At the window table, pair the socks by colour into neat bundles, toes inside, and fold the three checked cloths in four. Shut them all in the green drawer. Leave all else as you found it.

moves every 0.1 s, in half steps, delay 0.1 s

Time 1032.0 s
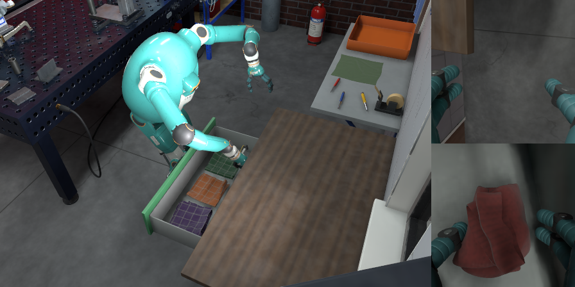C544 R532865569556583502569455443080t500449645i512547647m488547647e457764536 L550805664525595483413530539099t500558646i512442647m488443647e538764747

R498502501i500503500m500503500
R496502502499500498500t500489499i500504500m500504500
Rt500491499
R496502502t500489498i500505500m500504500
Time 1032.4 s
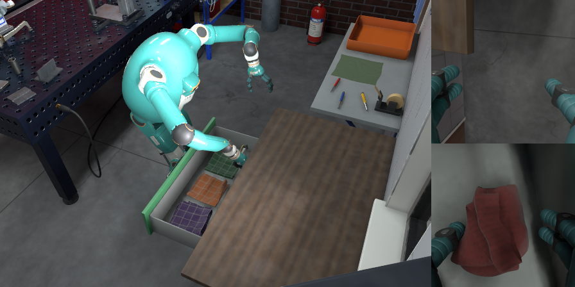C544 R532864570557582502569455443089t500445646i512551647m488551647e456764536 L550805664525595483413530539099t500558646i512442647m488443647e538764747

R496502502497500499500t500491498i500503500
R496502502496500497500t500489498i500504500m500505500
Rt500492499m500503500
R496502500t500490498i500505500m500505500
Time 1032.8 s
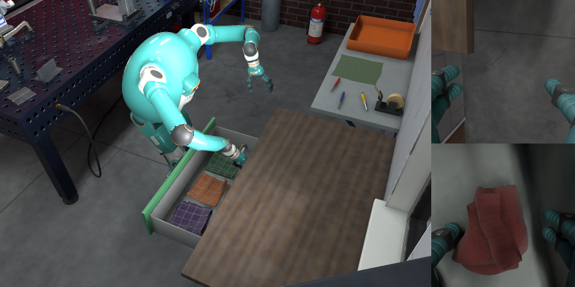C544 R532863570557582501568453444098t500440645i512555647m488555647e455764535 L550805664525595483413530539099t500558646i512442647m488443647e538764747

R496502502499500498500t500492499i500503500m500502500
R498504501496500497500t500491498i500504500m500503500
R498504501
hold
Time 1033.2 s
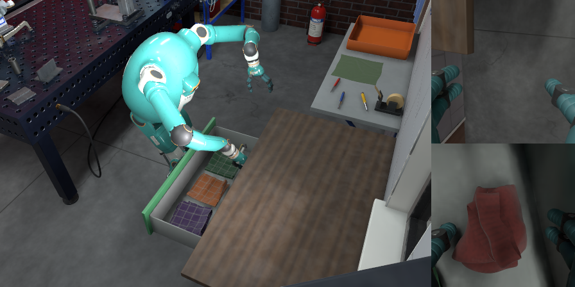C544 R532863570558581500568452444106t500436645i512559647m488558647e455764535 L550805664525595483413530539099t500558646i512442647m488443647e538764747

Rt500494499
Rt500495499
Rt500496500
R496506502t500497500
R495502503496500497500
R493498503496500495500m500502500
R488492503492500493500
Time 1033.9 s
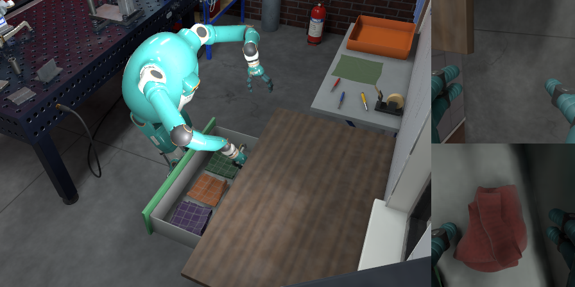C544 R531863570559581500567451444106t500436645i512560647m488559647e454764535 L550805664525595483413530539099t500558646i512442647m488443647e538764747

R485484505489502490500t500498500
R480478505488502488500t500501500
R477478507489500490500t500504501e484502494
R471480509488500493500t500505501
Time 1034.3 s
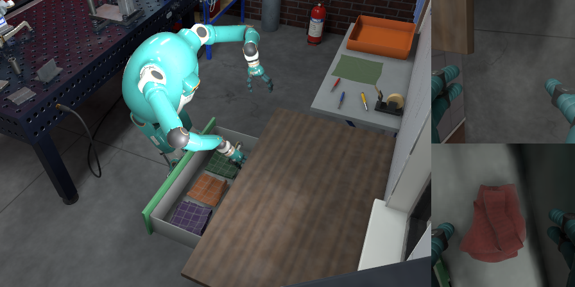C544 R528859571564577494564443448110t500433645i512560647m488561647e450766533 L550805664525595483413530539099t500558646i512442647m488443647e538764747

R469482508488502494500
R467484509490502494500t500502500
R467482509488502494500t500502500i500499500m500499500
R463478506490500498500t500504500i500497500m500497500
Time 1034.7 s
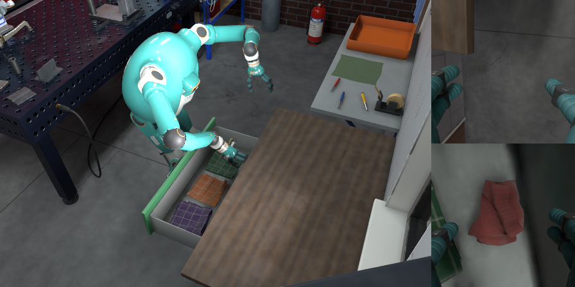C544 R521855572567573487560436452106t500438646i512560647m488561647e446767532 L550805664525595483413530539099t500558646i512442647m488443647e538764747

R460472504491496500500t500504500i500496500e481482489
R458470500491494500500t500504500i500496500m500497500e481476489
R458468500492496502500t500505500i500494500m500494500
R458468500492496502500t500509500i500496500m500490500
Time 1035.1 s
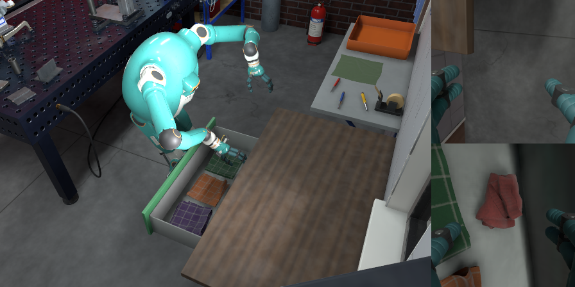C544 R513849573569571484560432458099t500442646i512557647m488558647e442764530 L550805664525595483413530539099t500558646i512442647m488443647e538764747

R458468500492496502500t500509500i500494500m500489500
R465472492492494502500t500508500i500490500m500490500
R477472484492494502500t500506500i500494500m500495500
R486470480495492503500t500505500i500490500m500496500
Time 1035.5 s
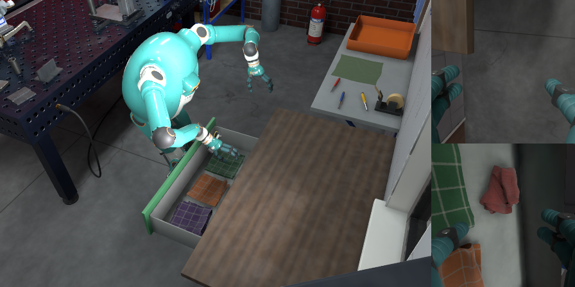C544 R504842572568571482562430465080t500451646i512550647m488547647e436759527 L550805664525595483413530539099t500558646i512442647m488443647e538764747

R488470479496492502500t500505500m500494500
R487470477496494500500t500506500i500490500m500490500
R485472478494494501500t500507500m500494500
R488472479494492501500t500511500m500495500e471462496
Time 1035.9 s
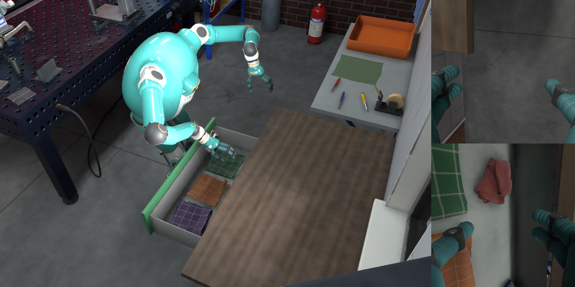C544 R501835568569570483565430471066t500457646i512540647m488540647e429751525 L550805664525595483413530539099t500558646i512442647m488443647e538764747

R488470479496492500500t500506500i500493500m500493500e468460498
R487470477496494500500t500507500i500495500m500489500
R487472477494494501500t500507500i500493500m500493500
R488470479494494501500t500508500i500493500
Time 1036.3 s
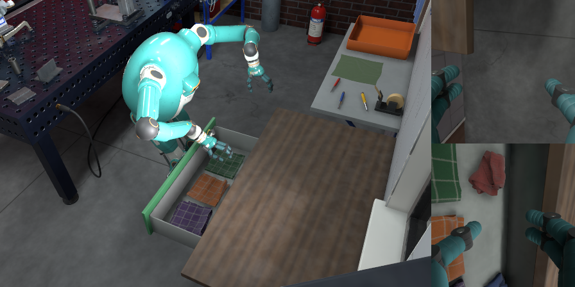C544 R498829563570570483566429477049t500466646i512533647m488532647e422743524 L550805664525595483413530539099t500558646i512442647m488443647e538764747

R488470479496494500500t500506499i500494499m500496499
R490476483496494500500t500502500i500498500
R491482486496494502500t500505500i500494500m500494500
R495490494i500495500m500495500
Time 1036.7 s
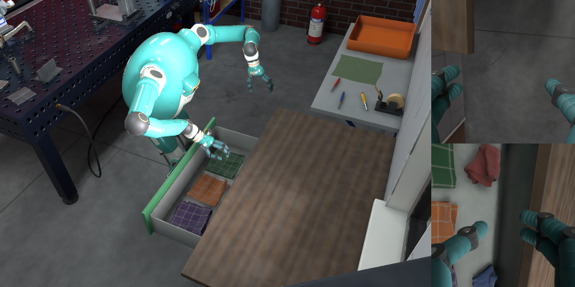C544 R496823558570569484567428483036t500474645i512527647m488527647e414737525 L550805664525595483413530539099t500558646i512442647m488443647e538764747

Rt500505500i500495500m500495500
Rt500506498i500496499m500496499
Rt500513495i500490497m500490497
Rt500499500i500498500m500499500
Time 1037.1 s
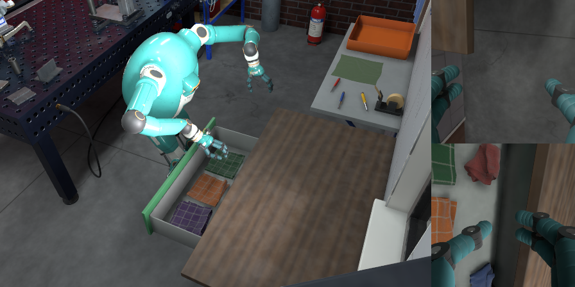C544 R495822558570570485568428485025t500479645i512522647m488521646e412735525 L550805664525595483413530539099t500558646i512442647m488443647e538764747

Rt500496502i500501501 B495499500
B484496500
B470493500
B458491501
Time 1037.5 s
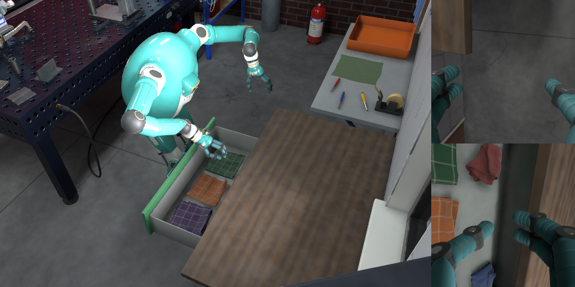C544 R493822558570570485568429485023t500480645i512519647m488519646e409735526 L548805665525595483413530539099t500558646i512442647m488443647e535764748

B449489501
B443488501
B440487500
B440487500
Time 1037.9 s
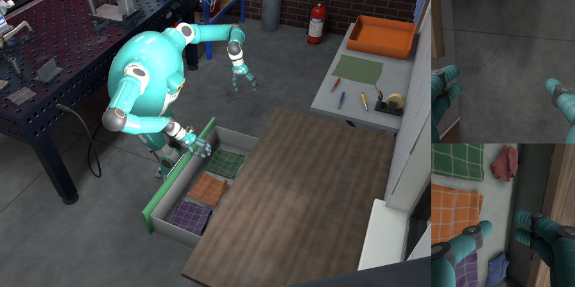C544 R472822563570570485568428485024t500479646i512520647m488520646e388735530 L527805670525595483413530539099t500558646i512442647m488443647e514764753

B443488501
B449489501
B459491501
R504502498 B470494500
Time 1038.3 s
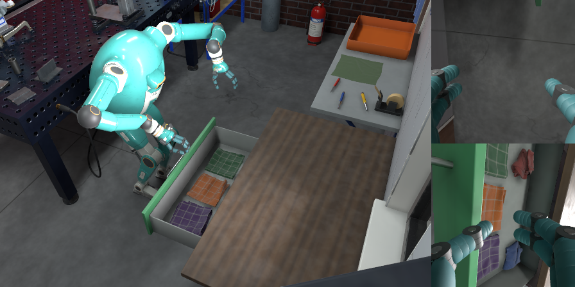C544 R446821569570570485568428485024t500479646i512520647m488520646e363735536 L501804675526595483413531538099t500558646i512442647m488443647e489764758

R505502497500500500500 B483496500
hold
hold
hold
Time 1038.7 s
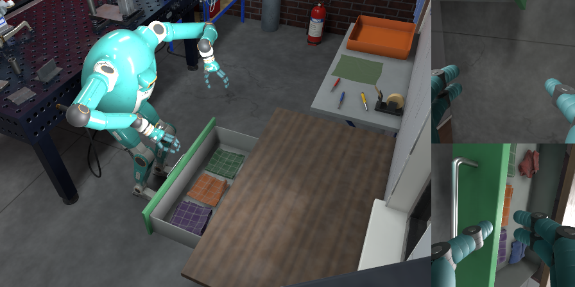C544 R437821570571569485568428485024t500479646i512520647m488520646e354735537 L492804677526595483413531538099t500558646i512442647m488443647e480764760

hold
hold
hold
hold
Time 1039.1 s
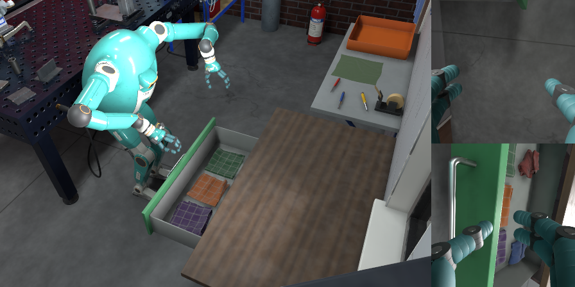C544 R438821570570569485568428485024t500479646i512520647m488520646e355735537 L493805677526595483413530538099t500558646i512442647m488443647e481764760

R500504500499502498500t500501500i500499500m500499500
R500510500t500505498i500497499m500498499
R500516500500504496500t500504500i500496500m500497500
R500520500499506494500t500505499i500496499
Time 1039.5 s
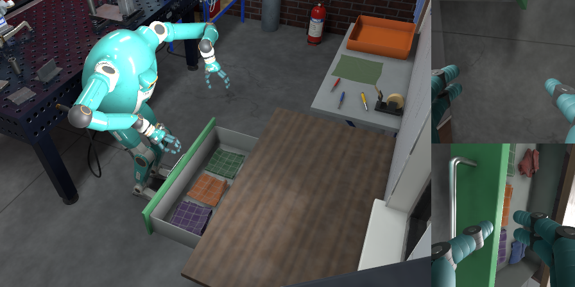C544 R438823570571569484567428485022t500480645i512519647m488519646e356736537 L493805677525595483413530538099t500558646i512442647m488443647e481764760

R500522500497508495500t500510496i500492497m500492498
R501520502497508495500t500504500i500496500m500496500
R501520502498506492500m500497501
R500522500498506492500t500499503i500499502m500498502
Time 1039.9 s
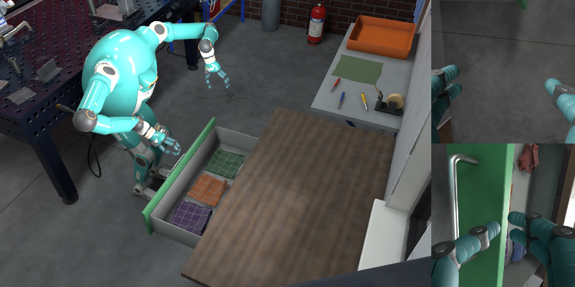C544 R438827570573566479563425482007t500489643i512513645m488514645e359742536 L493805677525595483413530538099t500558646i512442647m488443647e481764760

R500522500497508495500t500502501i500497501m500496501
R500522500497508495500t500504500i500496500m500495500
R502524499497508493500t500505500i500495500m500494500
R504526498497510493500t500505500i500495500m500494500
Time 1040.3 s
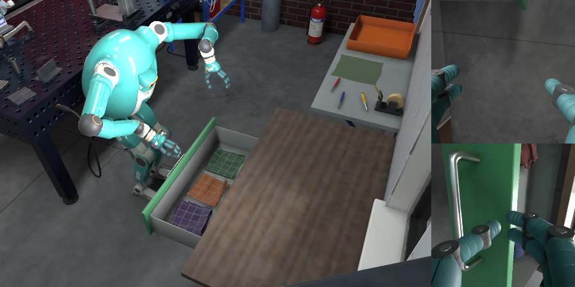C544 R438832570575561475558421480004t500489645i512511647m488511647e363748536 L493805677525595483413530538099t500558646i512442647m488443647e481764760

R504526498497510493500t500504500i500495500
R502526499497510493500t500504498i500496498m500495498e524536504
R503520501499508494500t500512494i500491495m500490495e520530506
R503514501497506495500t500519490i500485493m500484492e515522504
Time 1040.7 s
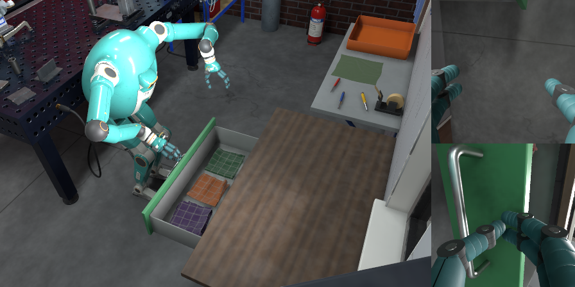C544 R439837570576557468552418478000t500494645i512505646m488505647e368757537 L493805677525595483413530538099t500558646i512442647m488443647e481764760

Rt500519489i500485493m500484492
Rt500511494i500491496m500490495
R500502500t500504498i500496499m500496498
Rt500498501i500502501m500501501
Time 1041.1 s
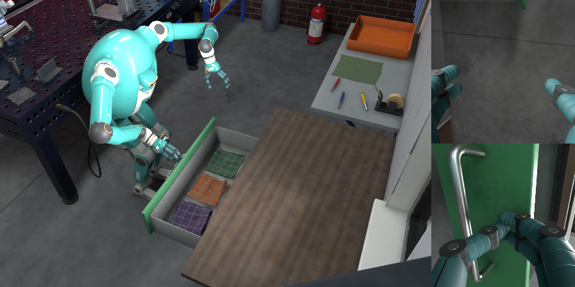C544 R439839570576554465550416478000t500498643i512503645m488502645e370760538 L493805677525595483413530538099t500558646i512442647m488443647e480764760

Rm500501500
R502500499
R505500497
R509498496
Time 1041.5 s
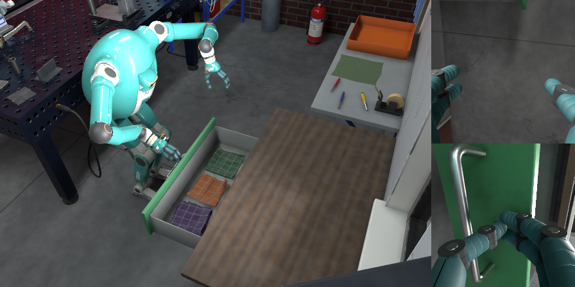C544 R439839570576554465550416478000t500496644i512505646m488504646e370760538 L493805677525595483413530538099t500558646i512442647m488443647e480764760

R509498496m500499500
R508500494
R510500493i500499500
R513500494
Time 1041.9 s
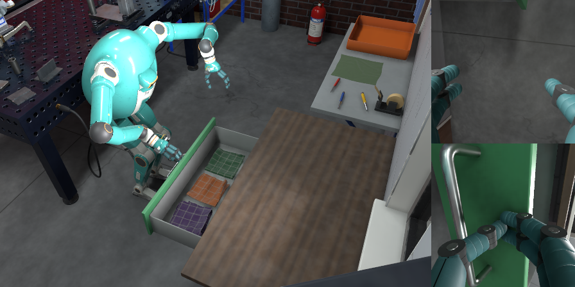C544 R441839569576554465550416478000t500496644i512505646m488504646e370759538 L493805677525595483413530538099t500558646i512442647m488443647e480764760

R518500492
R522500490t500501499
R524500489
R524500489
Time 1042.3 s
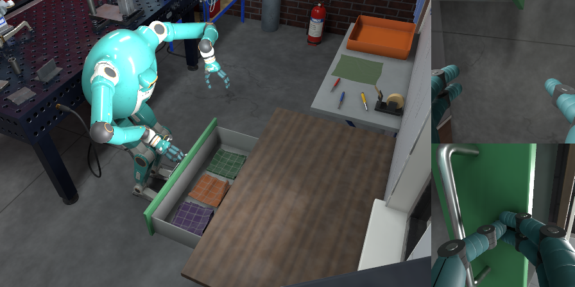C544 R444839567576554465550416478000t500495645i512504646m488503646e371759538 L493805677525595483413530538099t500558646i512442647m488443647e480764760

R525500488
R529500486
R534500484e518492500
R538500482
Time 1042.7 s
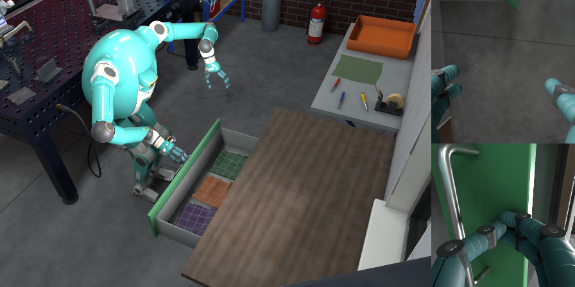C544 R449839565576554465550416478000t500495644i512504646m488503646e373759538 L493805677525595483413530538099t500558646i512442647m488443647e480764760

R538500482
R536500483
R535498481
R537498480
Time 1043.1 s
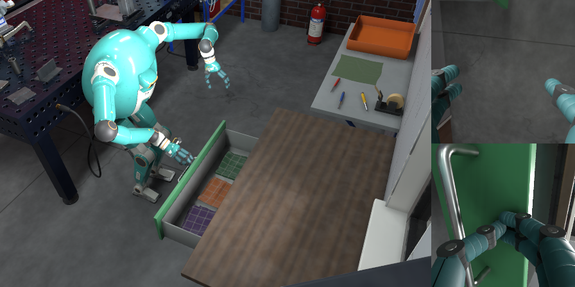C544 R457839561576554465550416478000t500495644i512503646m488503646e376758538 L493805677526595483413530538099t500558646i512442647m488443647e481764760

R538498482
R536500483e519494502
R536500483e521494503
R536500483t500501500
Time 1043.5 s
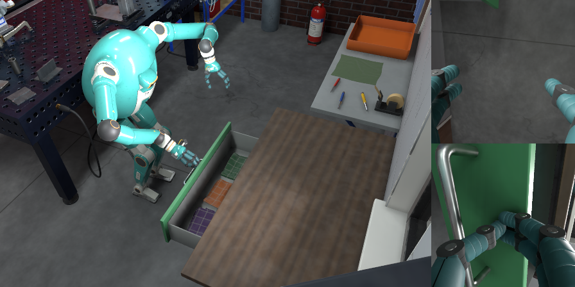C544 R464839557576554465550416478000t500495644i512503646m488502645e379757539 L493805677525595483413530538099t500558646i512442647m488443647e481764760

R536500483
R536498483
R536498483t500501499
R535498481
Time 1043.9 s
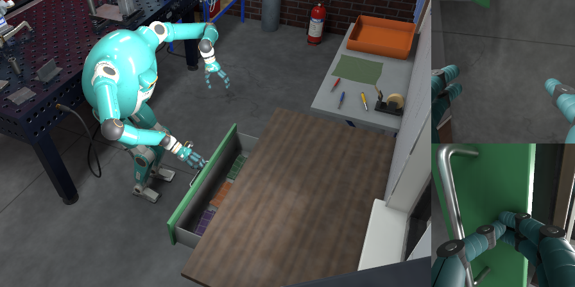C544 R472839554576554465550416478000t500495645i512503646m488502645e383757540 L493805677526595483413530538099t500558646i512442647m488443647e481764760

R535500481
R534500484e523494507
R534500484e523496507
R536500483e519500507
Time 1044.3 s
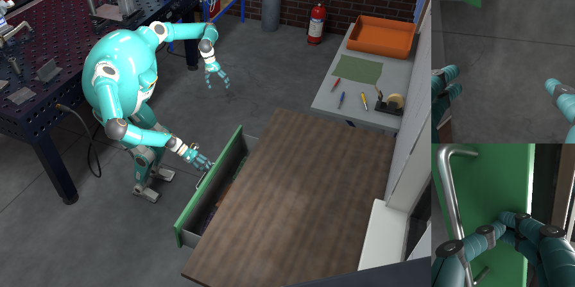C544 R479839550576554465550416478000t500494644i512503646m488502645e387757541 L493805677526595483413530538099t500558646i512442647m488443647e481764760

R534500482
R534500482
R536500483
R536500483
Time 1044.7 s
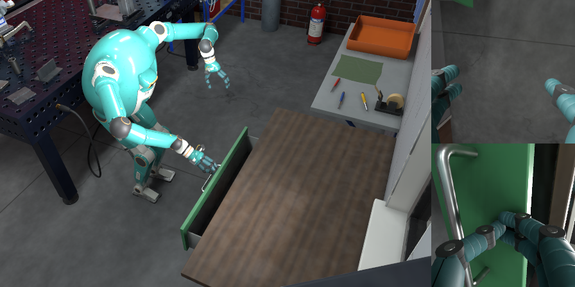C544 R486839547576554465550416478000t500494644i512503646m488502645e391758543 L493805677525595483413530538099t500558646i512442647m488443647e481764760

R534500484m500502501
R533500485
R531500486e522498510
R527500487
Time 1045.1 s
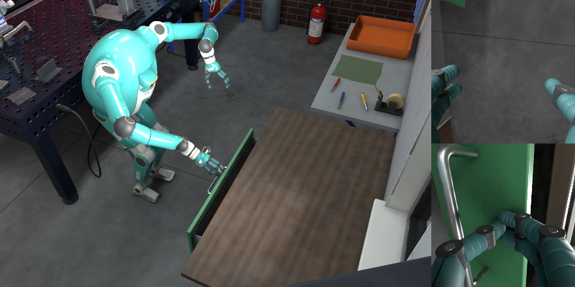C544 R494839543576554465550416478000t500494644i512503646m488502645e395759545 L493805677525595483413530538099t500558646i512442647m488443647e481764760

R523500487
R522500490
R522500490
R522500490
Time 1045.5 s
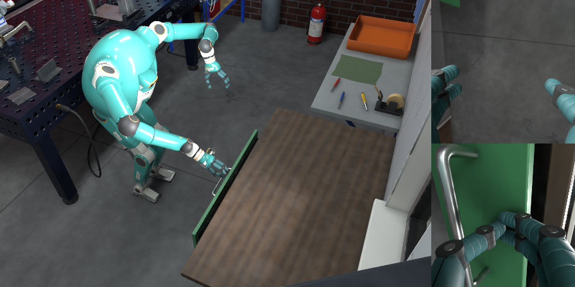C544 R499839541576554465550416478000t500494644i512503646m488502645e399759547 L493805677526595483413530538099t500558646i512442647m488443647e481764760

R522500490
R520500491
R520500491
R516500492
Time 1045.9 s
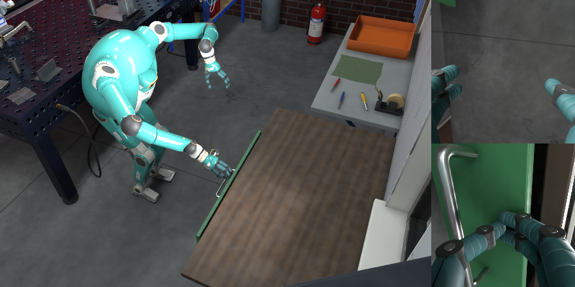C544 R503839539576554465550416478000t500494644i512503646m488502645e401760548 L493805677525595483413530538099t500558646i512442647m488443647e481764760

R513500494
hold
hold
hold
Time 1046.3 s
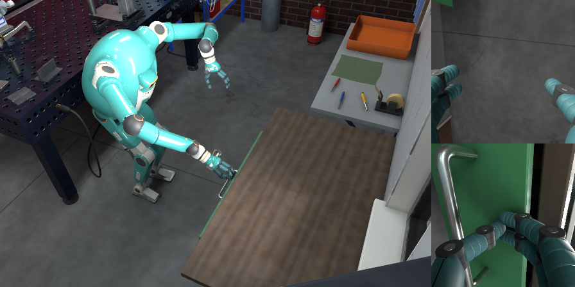C544 R506839538576554465550416478000t500494644i512503646m488502646e403761549 L493805677525595483413530538099t500558646i512442647m488443647e481764760

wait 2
R503500496
R506500495
R510500493
R511500495
R513500494
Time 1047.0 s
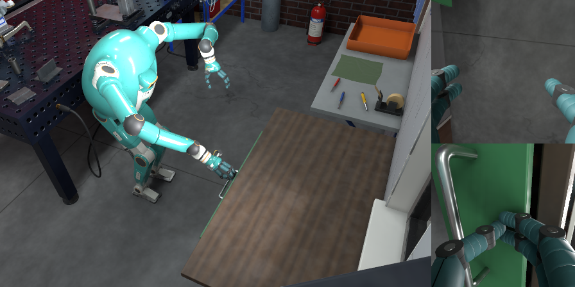C544 R507839537576554465550416478000t500494644i512503646m488502646e404761550 L493805677525595483413530538099t500558646i512442647m488443647e481764760

R513500494
R510500493
R506500495
hold
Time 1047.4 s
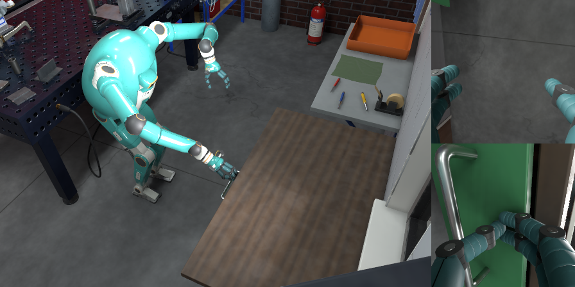C544 R509839536576554465550416478000t500494644i512503646m488502646e405761551 L493805677525595483413530538099t500558646i512442647m488443647e481764760

hold
R505500497
R507500497e510496507
hold
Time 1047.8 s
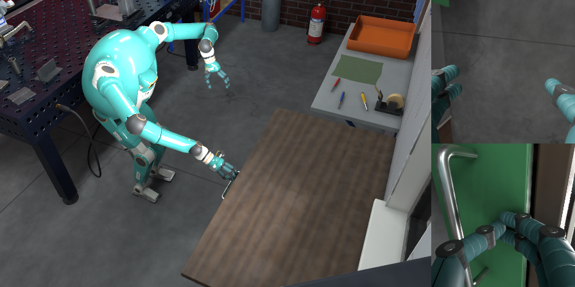C544 R510839536576554465550416478000t500494644i512503646m488502646e405762551 L493805677525595483413530538099t500558646i512442647m488443647e481764760

hold
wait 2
R504502498
R506502495
hold
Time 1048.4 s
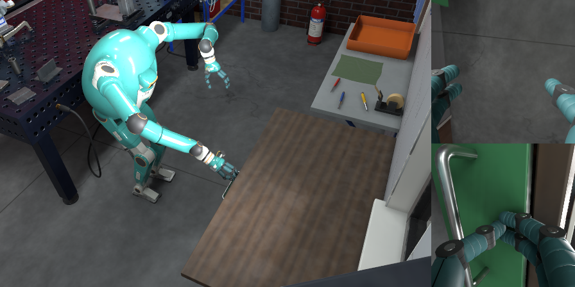C544 R510839535576554465549416478000t500494644i512503646m488503646e407761552 L493805677525595483413530538099t500558646i512442647m488443647e481764760

hold
hold
R504500498
R505500497
hold
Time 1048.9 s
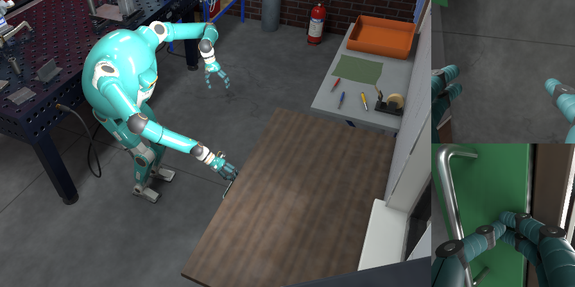C544 R511839535576554465550416478000t500494644i512503646m488503646e407761552 L493805677525595483413530538099t500558646i512442647m488443647e481764760

hold
R505500497
hold
R505502497
Ri500501500m500502501
R505502497i500501500
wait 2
R507502497
R509502496t500501499m500503501
R509502496
R509502496
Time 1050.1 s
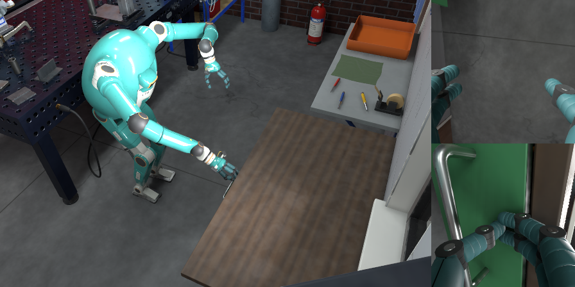C544 R511839535576554465549416478000t500494644i512502645m488501644e408761553 L493805677526595483413530538099t500558646i512442647m488443647e481764760

hold
Rt500501500
hold
R500500500
R491498504
R480494509
R467494515
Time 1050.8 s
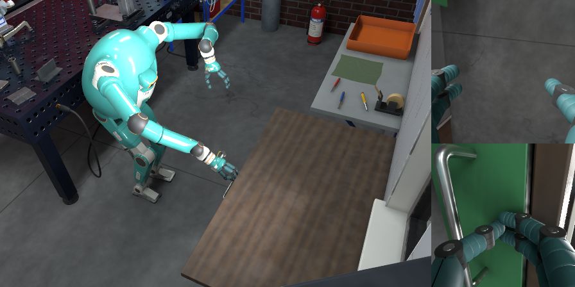C544 R511839535576554465549416478000t500494644i512503645m488503645e407761552 L493805677525595483413530538099t500558646i512442647m488443647e481764760

R464494517
R464492517e476482482
R467490515502500504500t500498500i500502500m500503500
R471488514503498505500t500495501i500505501m500506501
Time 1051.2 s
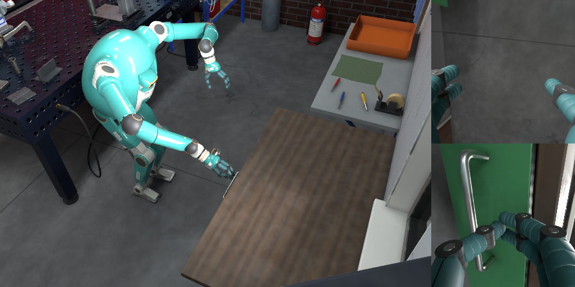C544 R503837538576554465550416478000t500494644i512503645m488504646e401758548 L493805677525595483413530538099t500558646i512442647m488443647e481764760

R474486510503498505500t500487501i500512501m500513501
R474486510504498505500t500493501i500507501m500507501
R475484512503496505500t500488501i500513501m500512501
R474484510503496505500t500496500i500505500m500505500
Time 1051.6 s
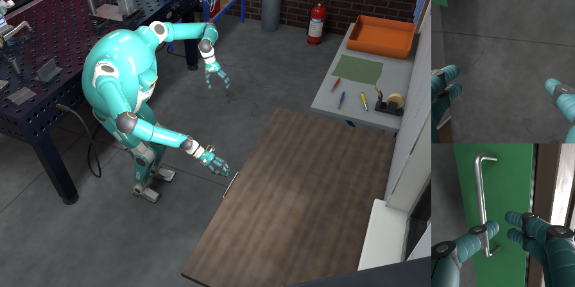C544 R497834541575558467553418477011t500485645i512512646m488513647e397753545 L493805677525595483413530538099t500558646i512442647m488443647e481764760

R474486510503498505500t500489500i500512500m500511500
R475486512503498505500t500497500i500504500m500504500
R476484511503498505500t500491500i500511500m500510500
R474484510503498505500t500497500i500504500m500504500e486472493
